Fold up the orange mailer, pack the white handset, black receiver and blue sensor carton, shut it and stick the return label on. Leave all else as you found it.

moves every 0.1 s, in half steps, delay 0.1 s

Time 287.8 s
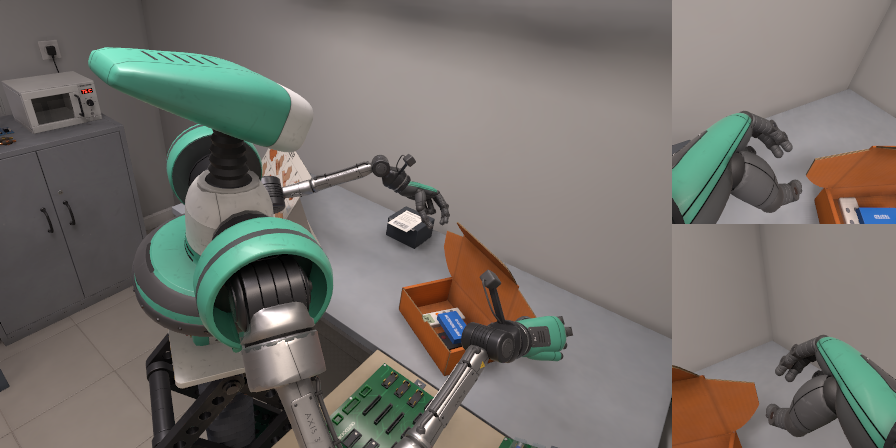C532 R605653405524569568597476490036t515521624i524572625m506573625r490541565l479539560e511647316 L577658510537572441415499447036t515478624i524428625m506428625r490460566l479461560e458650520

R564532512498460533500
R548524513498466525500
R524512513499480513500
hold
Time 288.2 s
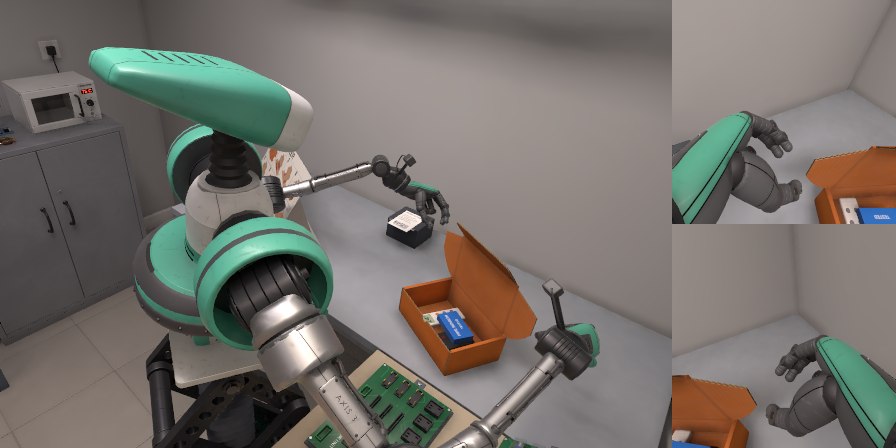C532 R616659406491572569599498515036t515521624i524572625m506573625r490541565l479539560e527639322 L577658510537572441415499447036t515478624i524428625m506428625r490460566l479461560e458649520

hold
hold
hold
hold
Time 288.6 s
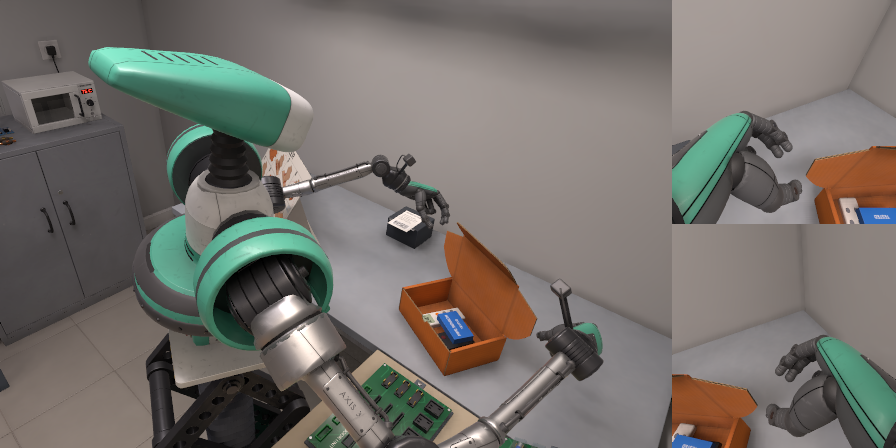C532 R616659407488572569598499518036t515521624i524572625m506573625r490541565l479539560e528639323 L577658510537572441415499447036t515478624i524428625m506428625r490460566l479461560e458649520

R500502502
hold
hold
hold
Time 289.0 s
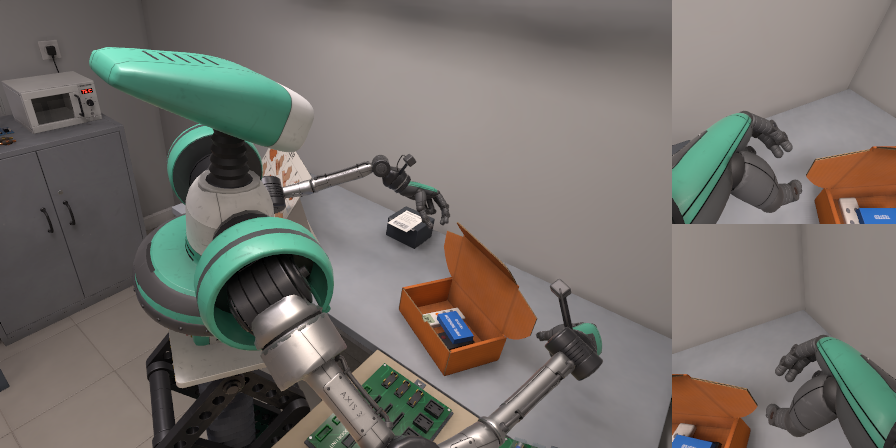C532 R617659407488572569598499518036t515521624i524572625m506573625r490541565l479539560e528639324 L577658510537572441415499447036t515478624i524428625m506428625r490460566l479461560e458649520

R494506518500498500500t500504500i500495500m500496500 L508506484502504500500t500495500i500504500m500505500
R487512534 L519512467501506498500
R484518545500496498500t500504500m500496500 L526516455501506498500i500504500
R483516543t500503500m500499500 L526516455501506498500t500493499i500503500m500503499r500500499l500500499
R482516545500496498500t501511498i499494499m500496499r500500498l500500498 L524514455503506497500t500499500i500501500m500501500
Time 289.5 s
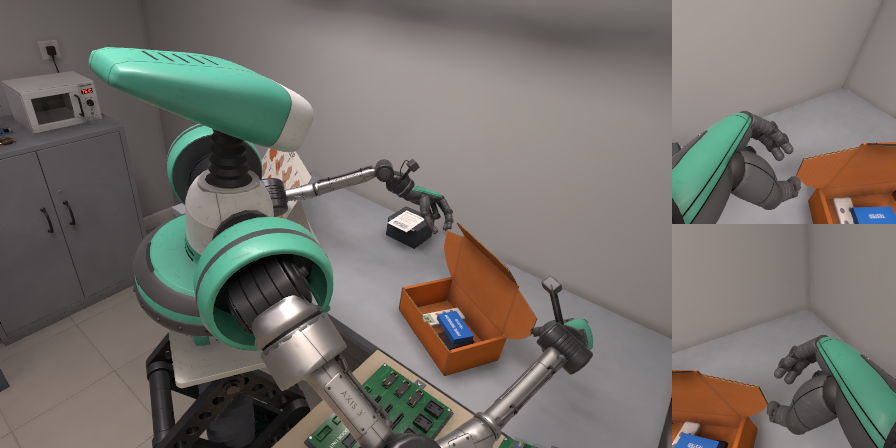C532 R615662412488572568598499519028t515525624i524568626m506569625r490541565l479539560e528641326 L580661505535572440414500449027t515474624i524432625m506432625r490460566l479461560e461651518

R483514541500496498500t500503500i500497500m500496500r500500501l501500500 L523512458503506497500t500495499i500502500m500503500
R488510527t500503500i500495500 L514508472t500501500m500501500
Rt499501501i500496500m500497501l500500501 Lt500497500i500504500m500504500l501500501
Ri500495500m500496501 Lt500498501i500504500m500504500
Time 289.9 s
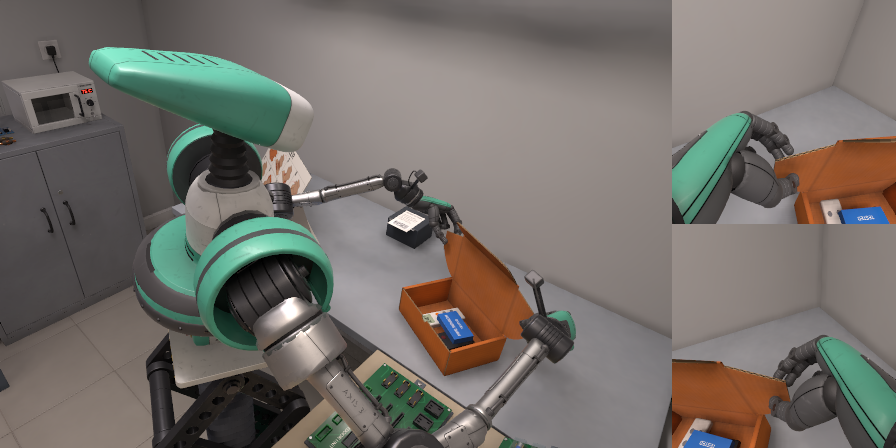C532 R612664420487572568598498521019t516530624i524564625m506565625r490541566l479539559e529643329 L585663497534573440412503453021t515470624i524434625m506435625r490460566l478461559e465652515

Rt500503500i500495500m500496500 Li500504500
Rt500504500i500496500m500495500 Lt500497500i500505500m500504500
Rt500504500i500495500m500495500 Lt500495500i500504500m500504500
Rt500504500i500495500m500495500 Lt500495500i500505500m500504500
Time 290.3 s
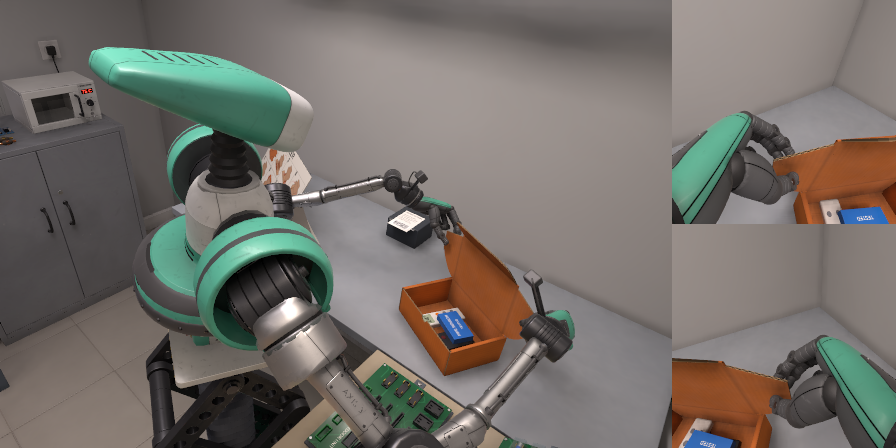C532 R611664420487572568598498521011t515533624i524558625m506561625r490541566l479539560e529643329 L585663497534573440412503452015t515468625i524438625m506439625r490460566l479461560e465652515

Rt500504500i500495500m500495500 Lt500496500i500505500m500505500
Rt500504500i500495500m500495500 Lt500495500i500505500m500505500
Rt500504500m500495500 Lt500495500i500505500m500505500
Rt500504499i499497499m500498499 Li500505500m500505500
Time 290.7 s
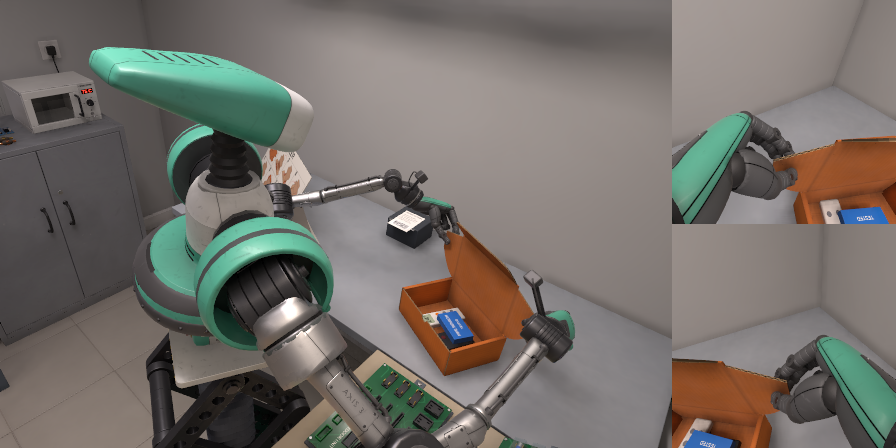C532 R611664420487572568598498521001t515537625i524553626m506555626r490541566l478539560e529643329 L585663497534573440412503452004t515463624i524444625m506444625r490460566l479461560e465652515

Rt501515494i498493496m500494496r500500498l500501498 Lt500493497i499503498m500503498l500500499
Rt503525488i497488494m499490493r500500497l501500497 Lt502483492i498507496m499508495r500499498l500500497
Rt504527487i496487494m499488493l501501497 Lt503473487i497510495m499512493r500500497
Ri496486494r500500497l501501497 Li497511495m499512493r500500497
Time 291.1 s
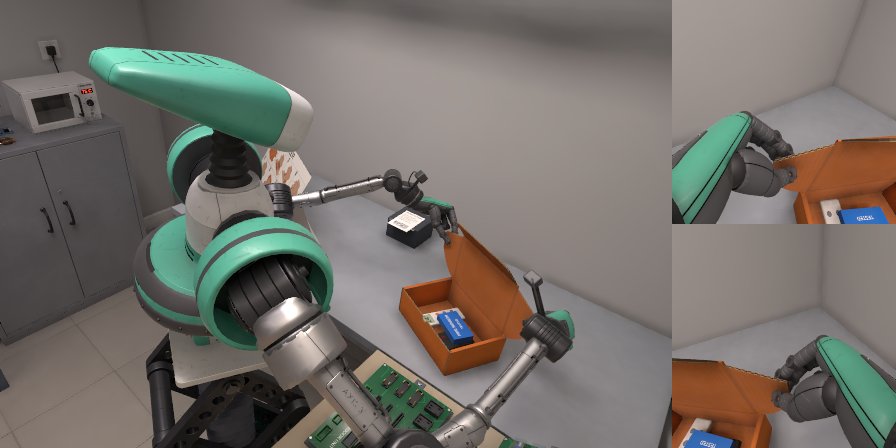C532 R611665420487572568598498521000t515539624i524551625m506553625r490541565l479539558e529643329 L585663497534573440412503453000t515461624i523447625m507446625r490460565l479461559e465652515

Rt503525488r499500497 Lr500500497l501499497
Rl500500498 Li498512495m497512493r500500497
Rr500500497l500500498 Lt503475488
Lr500500497l500500498
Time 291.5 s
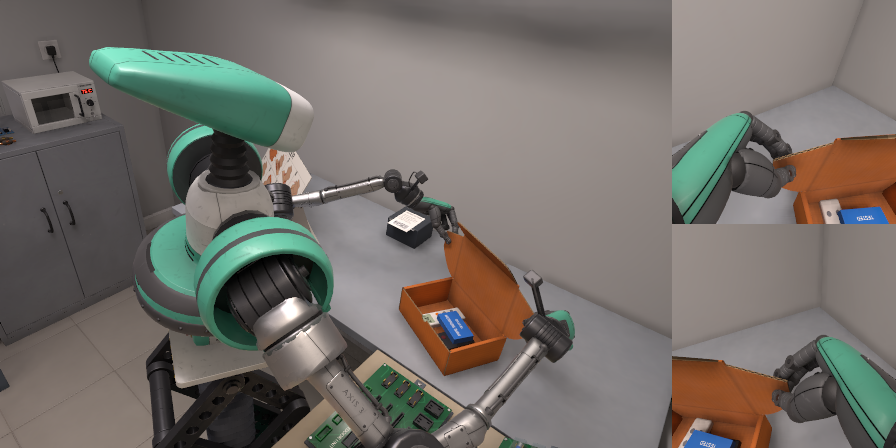C532 R611665420487572568598498521000t515540624i526551625m506553625r490541561l479540555e529643329 L585663497534573440412503453000t515459624i522448625m508447624r490460561l479460555e465652514

R500498500r500501497l500501498
hold
Rr500501497l500501498 Li497511495r500499498l500499498
hold
R498500499500502500500 L498498500500498500500
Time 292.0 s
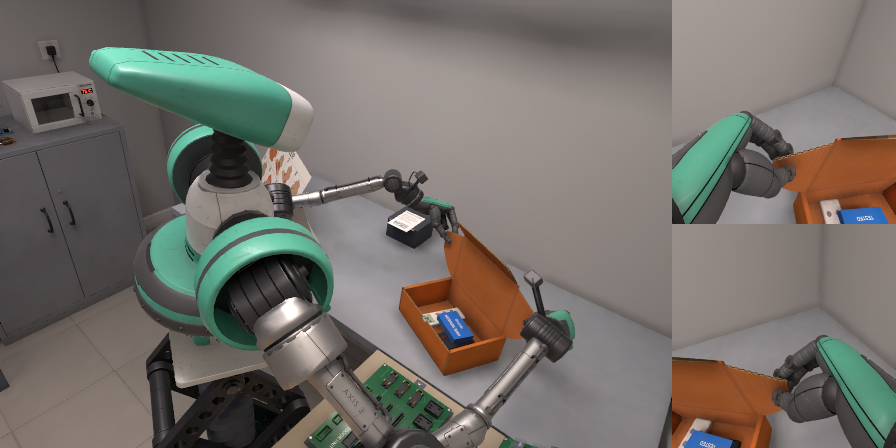C532 R612665420487572568598498521000t515540624i526551625m506553625r490542557l478541552e529643329 L585663497534573440412503452000t515459624i524448625m507446625r490459558l478459552e465652514

R487500497500518500500t504526488i494486493r499501499 L488500494498482500500r500499499l500499499
R474502494500534500500 L477502489498464500500
R464502494500544500500 L471502482498454500500
R463502498500546502500 L473502480500452500500m498513493r499499499
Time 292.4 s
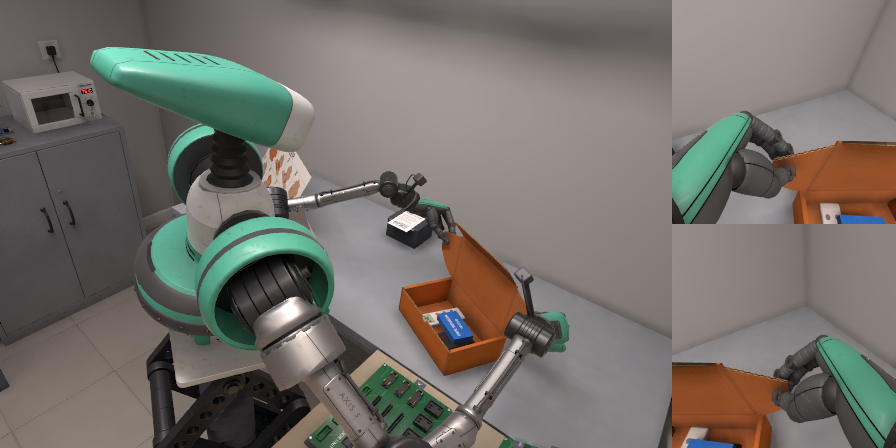C532 R609665420497572569600497506000t515540624i525550625m506554625r490542556l478541551e526644326 L582664496543572446420502440000t515459623i524448625m507446625r490458557l478458551e462654513

R466502504502548501500 L476502477500452500500
R465504510502548501500 L477502472498452500500
R457506518500548502500i495487494m499486492l500500499 L477504462498452500500
R450506530500546502500 L479506447498454500500t508476489m503515492r500499500
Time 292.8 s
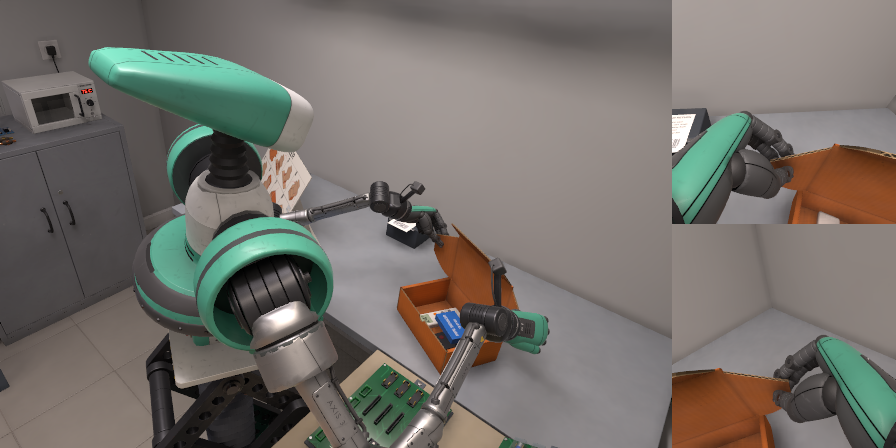C532 R603665419520572567596498473000t514540623i525550625m506554625r490542556l478542551e519651327 L578663492559572463444502417000t512459623i524448624m502445625r490458556l478458551e458662505

R441508557500540502500 L494506421498460500500
R442512577502532500500t506526488i494485493m503488494r500501500 L504508404498468500500i496513494m504512494e543512430
R449520561500518490500i493482492m504492496 L500516420506480492500t503475488m503507496e516508463
R456530531499506480500t499528487m503499500 L485526446515494484500
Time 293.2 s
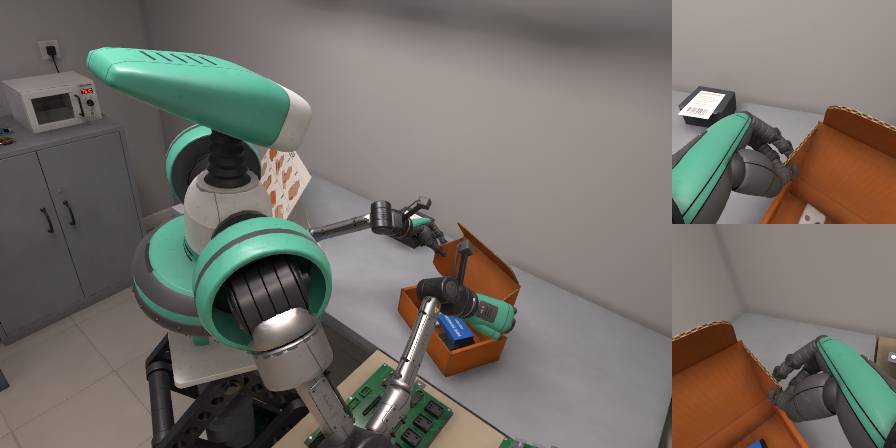C532 R594665427540570559585497447000t521538624i527557627m503546621r490543556l478542551e515662341 L576664480568571481470503405000t521459623i524440627m505448624r490457556l478458551e462667492

R457538510498498474500i494479491m502495497 L475534463518502479500m499511495
R459538501499496471500 L472538470518504479500
R463540500499498471500t493526488i501481492m499492496e458506471 L475544473518502479500
R467544501499498471500 L478546476518502481500
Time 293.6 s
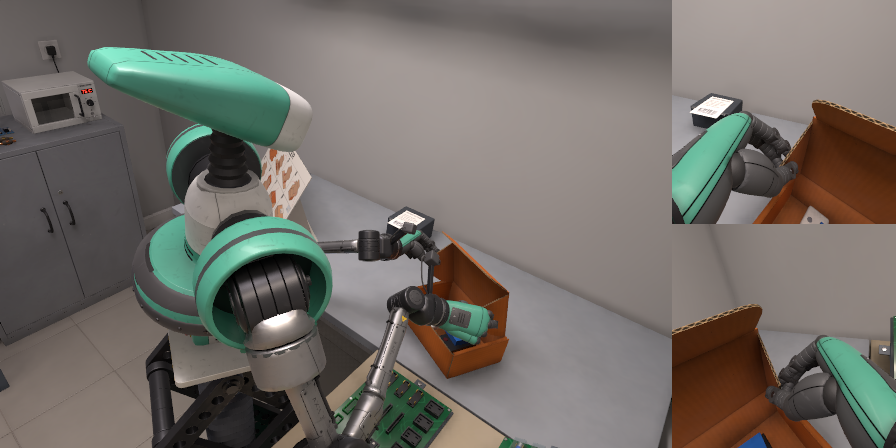C532 R587670427555562556581479445000t524540624i519557627m507549622r490543556l478541551e507665340 L571668476579561493475521405000t520457623i522440627m504448624r490457556l478458551e456670491

R472546502500498473500m498490494 L481550480520500481500
R473548506500498473500t491523489m497490494 L483554481520500481500
R475548508501500471500 L486556485518498481500
R478548509500500473500i498479492m500496498 L491554488516498482500
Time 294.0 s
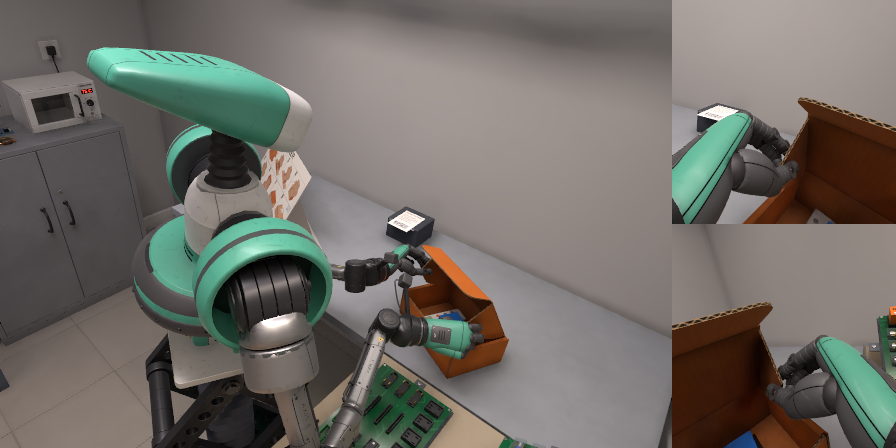C532 R583677425568550553572463441000t525542623i523559627m506545620r490543556l478541551e500667337 L566675473587548503483537409000t521457623i522440627m505450624r490457556l478458551e448672490

R489532498500496482500 L493538497512502489500
R498514490498492492500t490521490i496480493m500501502 L494520508
R503500493t488522489i494481493m500501501 L496508507503506503500
Li498522492m501506496
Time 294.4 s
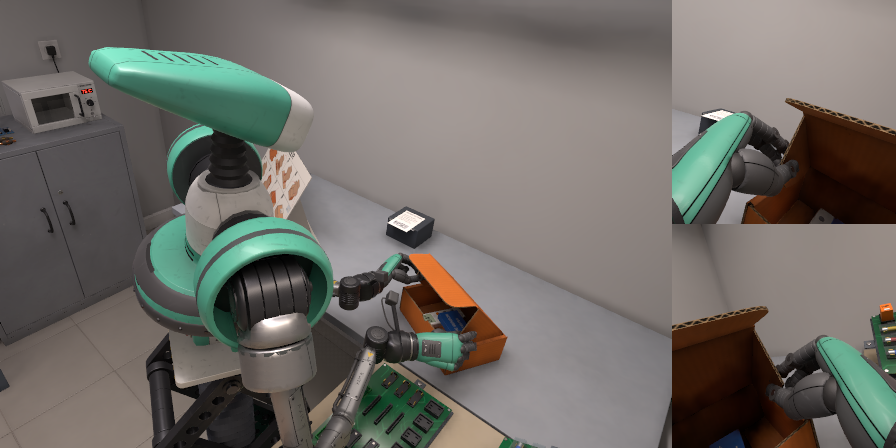C532 R581682423574542553567456441000t524542623i525558627m505542619r490543556l478541551e496668336 L564680475591541508487545411000t522457623i522440627m505451623r490457556l478458551e445672490

Ri496480492
Ri496482493 L501508498
hold
hold
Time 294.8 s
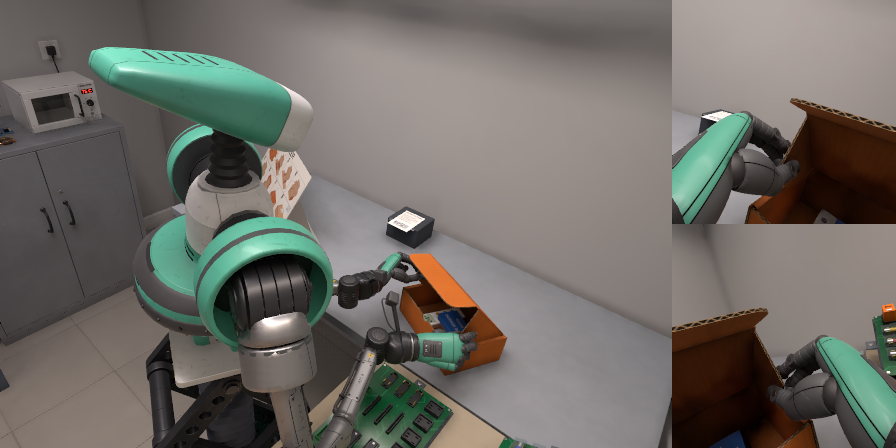C532 R582681423574542554568456441000t523541623i526558627m505542619r490543556l478541551e496667335 L564680475591541507487545412000t523457623i524440627m506450623r490457556l478458551e444672490

Rt495512495i498491497 Lt495482492i497518493m499505497
Rt500499500i501500500 Lt495485494i497516494m499503498
Ri500501500m500501500 Lt495487495i497515495m499502499
Rt500498500i500501500m500502500 Lt495489496i497514495m500501500
Rt499499500i500502500m500503501 Lt495490496m501500500
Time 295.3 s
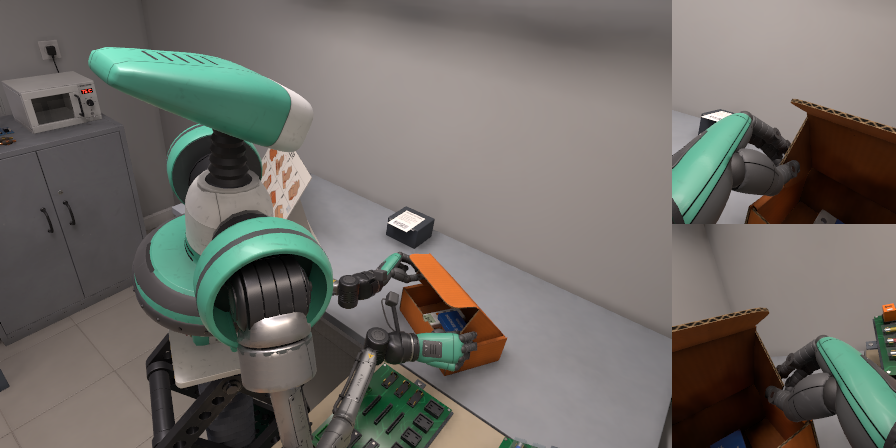C532 R581681424573542554568456442000t525539624i525559627m505542619r490543556l478541551e496667335 L564679475591541507487545412000t522457623i524440627m506450623r490457556l478458551e444672491

R500502502t499498500i500503500m500504501 Lt495491496i498513495
Rt495491500i500511499m500513503r500498503l501499503 Lm500499500
Rt492488500i500509497m501517504r500499503l500499503 Lt495491497
Rt493491501i499508497m501517505r500498507l501498506 Lt495492497
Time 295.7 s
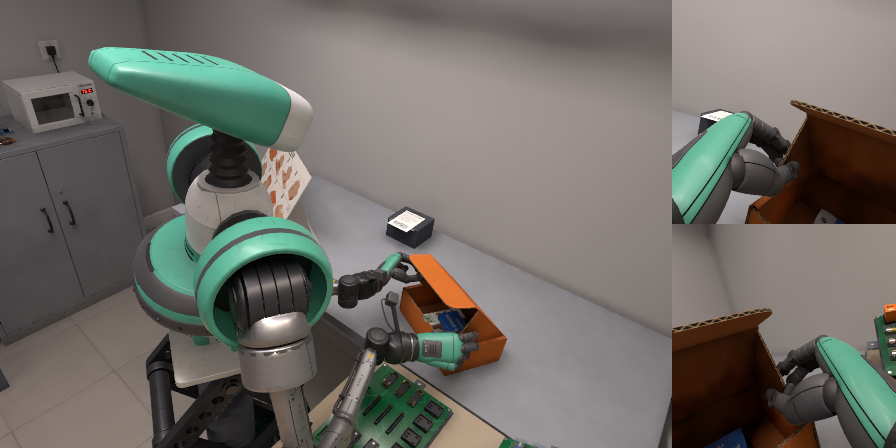C532 R581682424573542554569455443009t522534624i525566627m505551621r490542557l478541552e496667335 L564680475591541507486545412000t522458623i523440627m506450623r490457556l478458551e444672491

Rt495497501i499500499r500500504l500499503 L501506498501502504500i499512496m500501499
Ri499497501
Rm500502501r500500502l500500502
Ri500497500
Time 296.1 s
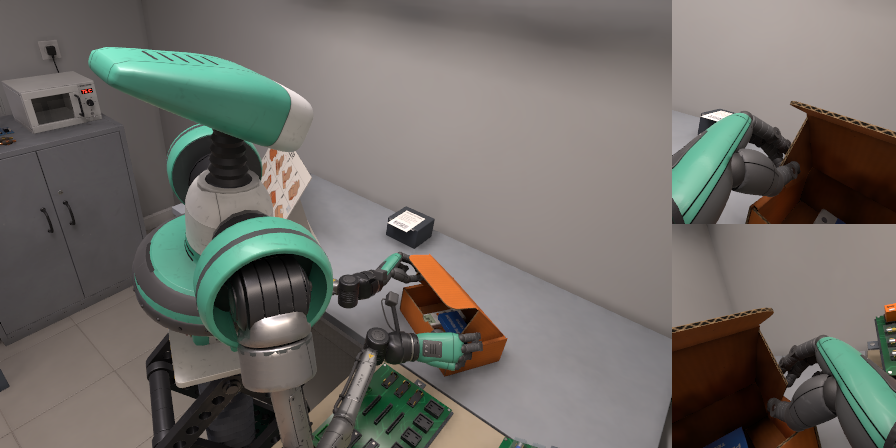C532 R581682424573542554569455443022t516528625i524568626m506564625r490541562l478539556e496667335 L564680475591542507486545412000t522459623i524441626m506450622r490457556l478458551e444672491

Rr500500502
Rt499500500r500500502l501500502
hold
R485502489
R458506469r500499501e483484463
R457496440499492502500t500495500i500505500m500505500
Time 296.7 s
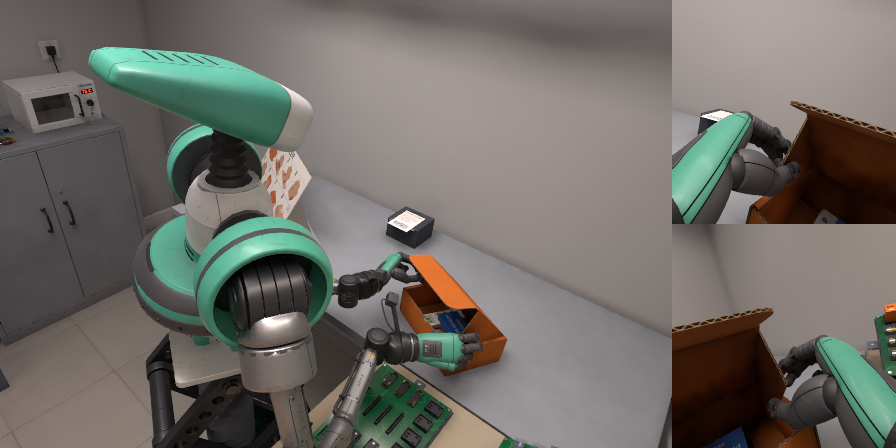C532 R581682423573542554569455443021t515529625i524565625m506565625r490541565l479539559e496667334 L564680475591542507486545412000t522459623i525441626m506450622r490457556l478458551e444672491

R484472415495478505500t500489500i500510500m500511500
R517448404494466508500t500485500i500514500m500515500
R532436406492460510500m500511500 Lt496491497m500500501
R538424444485464514500e561334410
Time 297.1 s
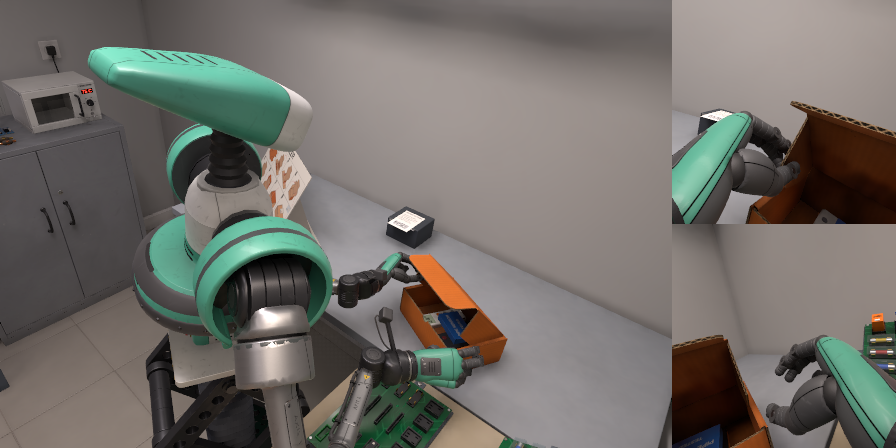C532 R576678409564546562577456453040t515520625i524574625m506575626r490540566l479539559e497652314 L564680475591542507486545412000t522459623i525441626m506450622r490457556l478458551e444672491

R545412500471472515500
R549404542462480515500
R552404556459484516500
R551406558459486516500 Lt496491497i497512496
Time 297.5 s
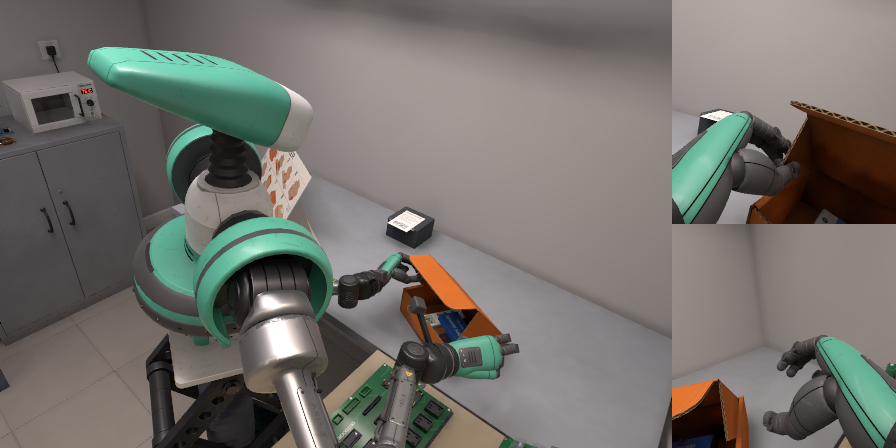C532 R584662405545562564588459477052t515513625i524580625m506580626r490540566l479539559e510627303 L564680475591542507486545412000t523459624i525441626m506450623r490457556l478458551e444672490

R551408558459484516500
R532420568460482512500
R503440583460478503500
R470468593462476495500 L500506500
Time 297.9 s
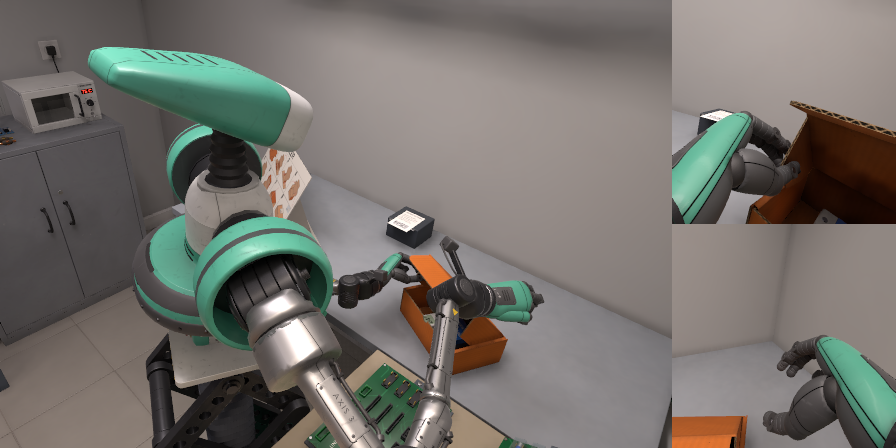C532 R593646416532582547593464498052t515513625i524580625m506580626r490540566l479539559e525631315 L564680474591542507486545412000t522458624i524441626m506450623r490457556l478458551e444672490

R445494591468476485500
R430512588473476480500
R425520585475476479500e524526566
R426518587477476479500e523522573
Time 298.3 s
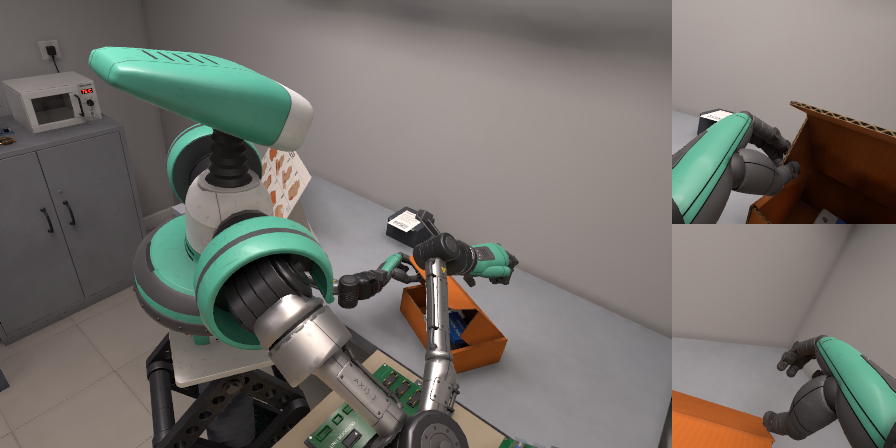C532 R584643434532589532589460522052t515513625i524580625m506580626r490540566l479539559e535638332 L564680474591542506486545412000t522459624i524441626m506450623r490457556l478458551e444672490

R426520587477476479500e520522575
R436526568482482484500e510522561
R459538534490490492500
R481548505497496497500
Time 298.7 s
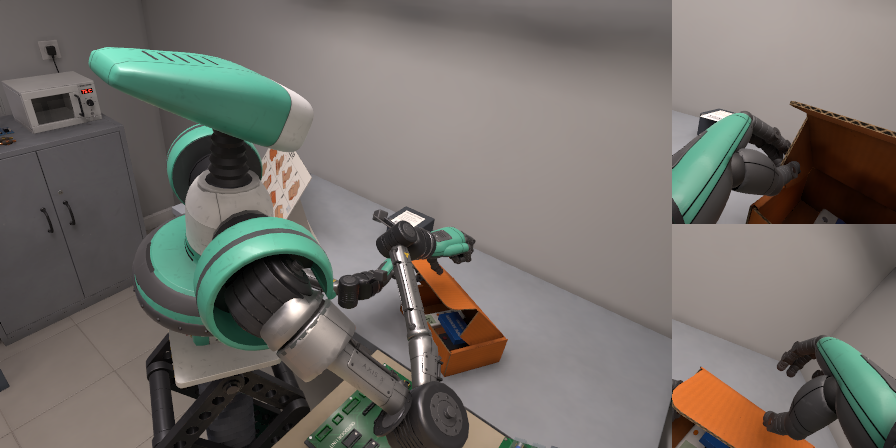C532 R570647450540588524578453542052t515513625i524580625m506580626r490540566l479539559e539643346 L564680475591542506486545412000t522459624i524441626m506450623r490457556l478458551e444672490

R490552494501498498500
R495554495505500495500
R504556499506502490500
R515554503506500490500
